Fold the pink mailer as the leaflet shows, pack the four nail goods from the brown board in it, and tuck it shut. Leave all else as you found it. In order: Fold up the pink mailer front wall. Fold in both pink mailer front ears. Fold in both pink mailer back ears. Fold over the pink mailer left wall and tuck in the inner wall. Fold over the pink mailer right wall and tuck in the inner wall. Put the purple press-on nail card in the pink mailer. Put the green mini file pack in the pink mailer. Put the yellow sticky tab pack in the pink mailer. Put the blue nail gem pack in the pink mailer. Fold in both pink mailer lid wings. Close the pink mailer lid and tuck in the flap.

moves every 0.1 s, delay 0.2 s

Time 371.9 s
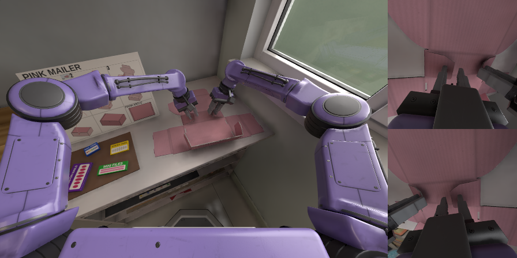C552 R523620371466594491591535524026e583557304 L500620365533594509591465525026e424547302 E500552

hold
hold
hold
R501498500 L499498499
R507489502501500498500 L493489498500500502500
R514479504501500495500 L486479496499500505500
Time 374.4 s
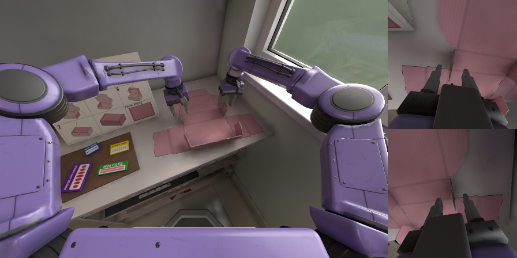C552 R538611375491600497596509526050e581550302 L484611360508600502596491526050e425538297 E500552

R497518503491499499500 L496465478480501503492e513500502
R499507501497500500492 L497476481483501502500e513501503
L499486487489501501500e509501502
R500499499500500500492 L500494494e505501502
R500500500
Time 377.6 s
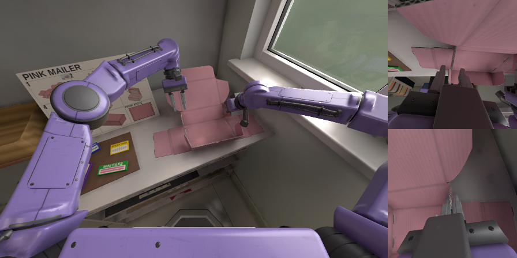C552 R540615370476582552594507532006e610548284 L484601356515589457598493519034e438550304 E500552

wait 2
L502513492498500499500
L505526485497499499500
L506536480
L507537480
L505527485
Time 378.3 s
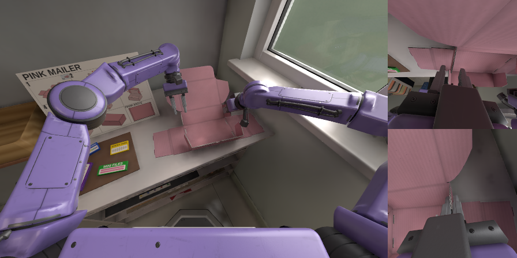C552 R540615370476582552594507532006e610548284 L486607352516588455598493520034e435551304 E500552

L503516491
hold
L500502499500500500492
hold
hold
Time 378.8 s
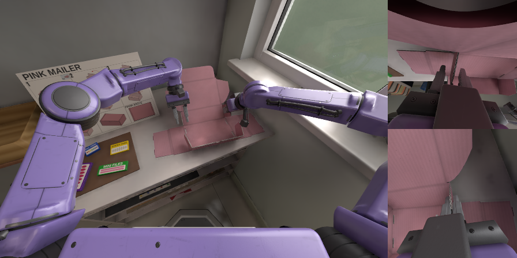C552 R540615370476582552594507532006e610548284 L487614349516588455598492520032e433551304 E500552

L500500500500500500492
hold
L500500500500500500492
hold
L500500500500500500496
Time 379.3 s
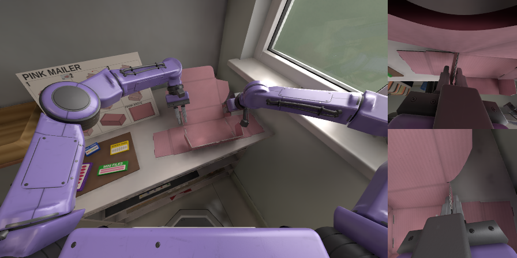C552 R540615370476582552594507532006e610548284 L487614349516588455598492520010e433551304 E500552

hold
L500500499500500500497
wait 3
R500500500501500501522
hold
hold
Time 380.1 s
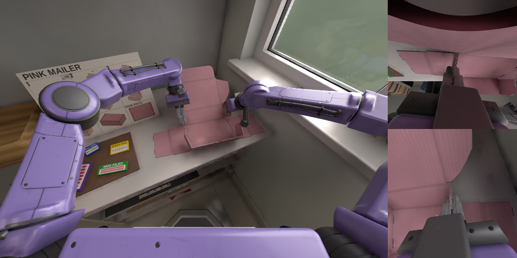C552 R540615370476582552594507533006e610548284 L487614349516588455598492520006e432551304 E500552

L500500500
R503490494499499499500
R508474482498497496500
R511464472495492491504 L501501498505500501500e492496498
R512464468492486485500 L502502495514500504500
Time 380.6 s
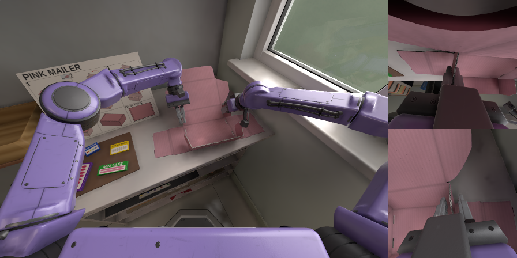C552 R540614370475582552594507533028e610548283 L487614349516588455598492520006e433551304 E500552

R510472470489480480510 L503504492521499506500
R507481474488475478500e492488500 L503505491526499508500
R505487478488472479508e490492505 L503506490528499509500
R503492482489469481500e490495508 L504507490529499509500
R503495485490468483506e490497509 L504508491529499508500
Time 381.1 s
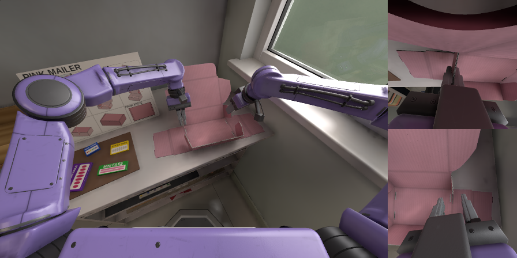C552 R544603359483590540587494550042e612542278 L488614347512595470598494520006e428544301 E500552

R502498487490467484500e490498510 L504509491529499508500
R501499488491466485507e490500510 L503510492528499508500e509469479
R501501489491466486500 L503510492528499508500e518469478
R501501490491466487505 L502509494523499506500e520475481
R502502490491466487500 L501506496515499504500e516484487
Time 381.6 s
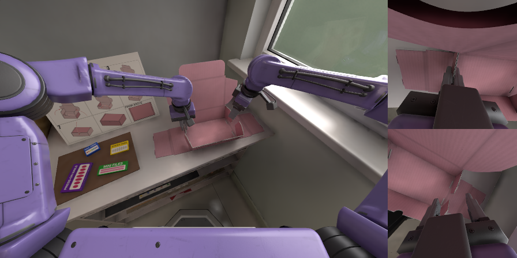C552 R545601353493597522555485582063e608541281 L489618343500600509598498521006e427530292 E500552

R501502491491465487506 Le508492494
R501502491492465488500
R501502492492466488512
R502501492492466488500
R502501493493471489500
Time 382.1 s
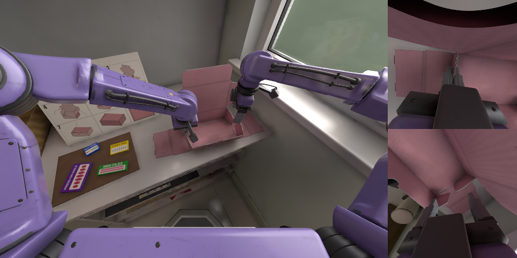C552 R546601349503600509508490599074e604541285 L489620342494595530598500522006e432524287 E500552

hold
hold
R500500499499497499500
hold
hold
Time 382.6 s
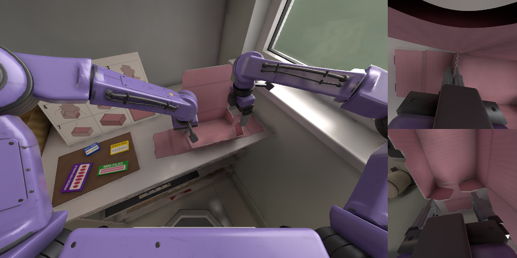C552 R546602347513599504474499596086e601541288 L489620342494595529598500522006e432524288 E500552

hold
R500507502500499500500
R501514503
R501517503500498500500e502511505
R500516502500499500497
R499512504
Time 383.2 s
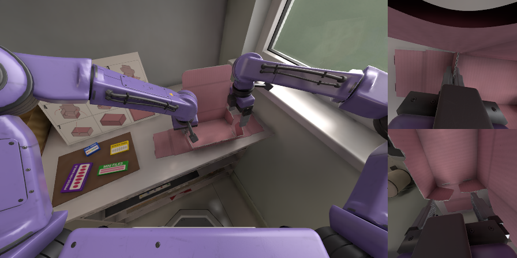C552 R546603347513599504472500596086e601542288 L489620342494595529598500522006e432524288 E500552

R498511505500500500480
R498514507
R498517507
R498516505
hold
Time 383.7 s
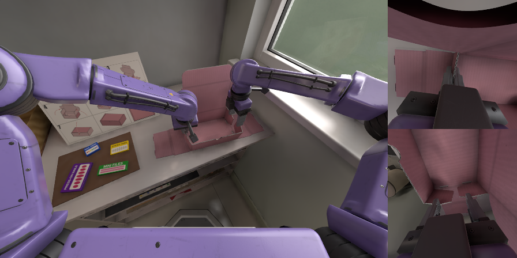C552 R546608349514599504471500596063e600544290 L489620342494595529598500522006e432524288 E500552

hold
R500513499
hold
hold
L501500501501500500518
hold
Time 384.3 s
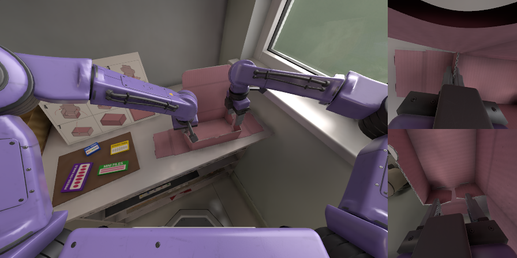C552 R546609351515599504471500596061e599545292 L489620342494595529598500522006e432524288 E500552

hold
hold
L500489498499501500500
L500468491498502500500
L491458482493501497505e469489481
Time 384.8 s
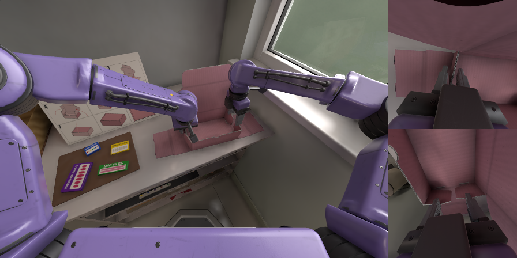C552 R546609351514599505471500596062e599545292 L489620342494595530598499522024e432524288 E500552

L473463475486498493500e448497482
L455482472480495490519e433510485
L443502473477494488500
L440521475480495490513
L443537478
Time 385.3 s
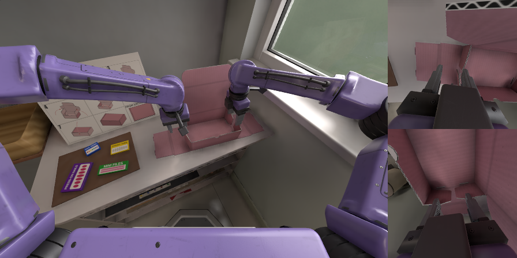C552 R546609351514599505471499596062e599545292 L481608334501599517597495524047e419522282 E500552

L454539483493498497500e460523491
L471529490
hold
hold
L500502500499500501500
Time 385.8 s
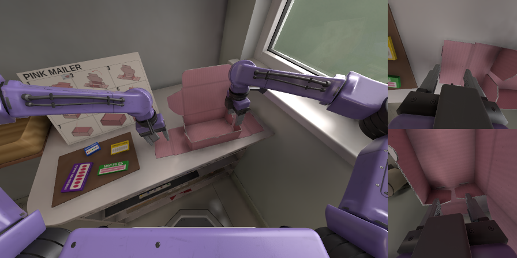C552 R546609351514599505471499596062e599545292 L463619327508600503595491528060e399531278 E500552

hold
L501500501
hold
hold
L500508502
L501515502
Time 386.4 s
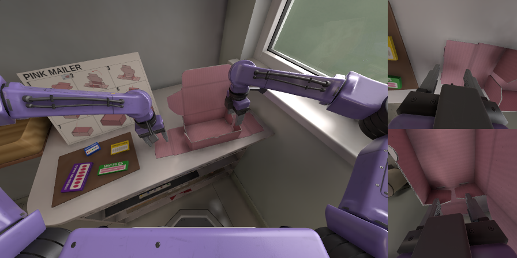C552 R546609351514599505471499596062e599545292 L462620326508600502596492529060e398531278 E500552

L501518502
L503516502
L505510503
L507505503
L507502503
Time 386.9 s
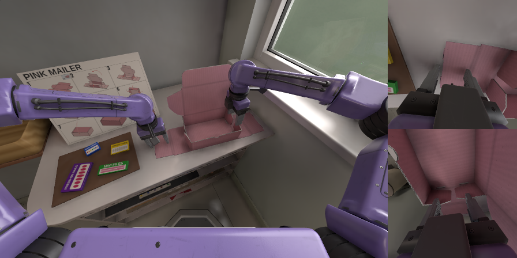C552 R546609351514599505471499596062e599545292 L462624326507600502596492528060e399532280 E500552

L506501502
L504498502
L503493502
L504483502e497497495
L507475503e498495493
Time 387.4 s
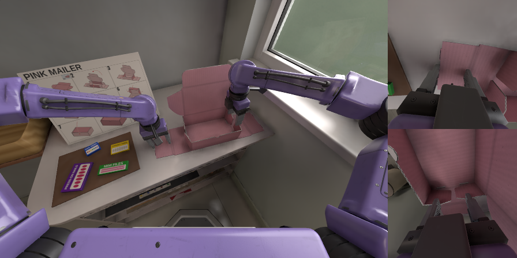C552 R546609351514599505471499596062e599545292 L464625327507600502596493528061e401532281 E500552

L510470504e501493493
L514469505e505491494
L517472506e508491497
L519476506
L518481506
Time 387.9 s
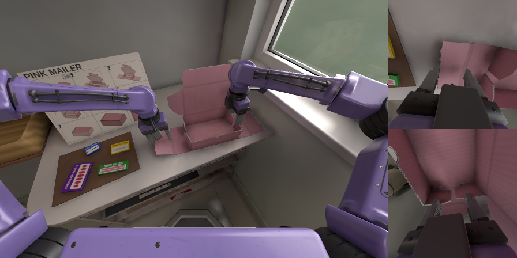C552 R546608351514599505471499596062e599545292 L466616328507600502596493529061e401529279 E500552

L516486506
L511491504
L507496503
hold
hold
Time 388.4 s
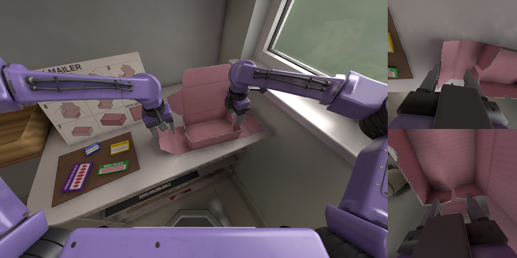C552 R546608351514599505471499596062e599545292 L471609329507600502596493529061e405526279 E500552

hold
L493509499
L483520496
L475535494e478515498
L473545493e478518500
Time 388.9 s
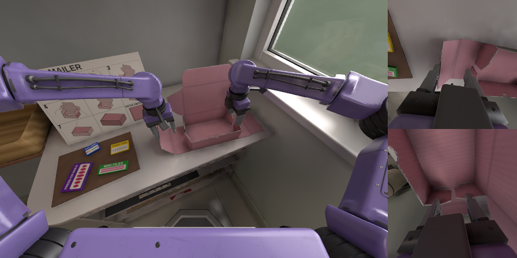C552 R546608351514599505471499596062e599545292 L471608329507600502596493529061e405526279 E500552

L481542495e485517504
L491531497
L501518500
L507507502
L509492504
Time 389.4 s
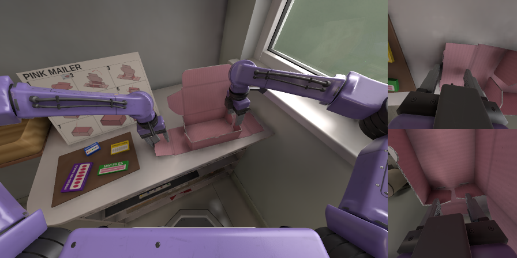C552 R546608351514599505471499596062e599545292 L463623327508600502596492529060e399532279 E500552

L511477505
L516460506e508487494
L523449508e513484494
L533444511e522482498
L541445513e532481503
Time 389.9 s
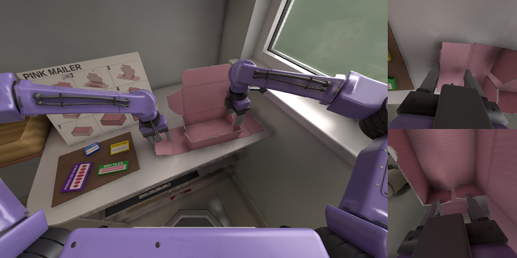C552 R546608351514599505471499596062e599545292 L466619328508600502595492529061e401530280 E500552

L549451516500500501500e542482509
L553460517499500504500e553484514
L551473516496500514500e574488519
L547485515493500522500e589495520
L536494511493501522500e578501516
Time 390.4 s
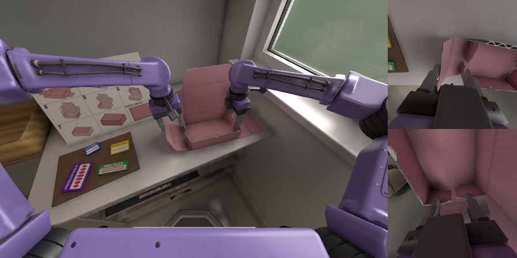C552 R546609351514599505471500596063e599545292 L482597333505600501596495529061e419522283 E500552

L524498507496501515500
L508500502499501504500
L493501499502500494500
L471506493505499483500
L450512487507499476500e403504476
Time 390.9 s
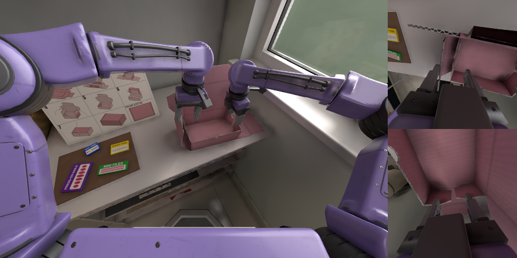C552 R545609351514599505471499596062e599545292 L493594336484599495594517528060e439522287 E500552

L430514481507500477500e387513464
L420514479506501482470e391524456
L422516490506500491500e415527460
L431519503506500498460
L447524508506499501476
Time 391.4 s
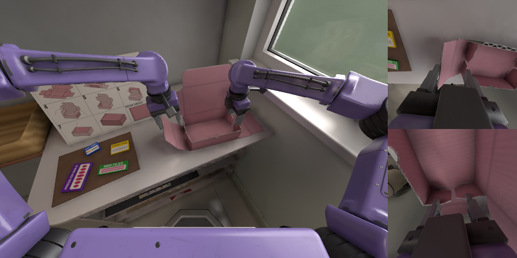C552 R546609351514599505471499596062e599545292 L474598331509600503595491529058e407524277 E500552

L463528506506499501500
L480533503506499499500
L492535502505500498500e485517499
L499527502504500498500
L501516502502500499500
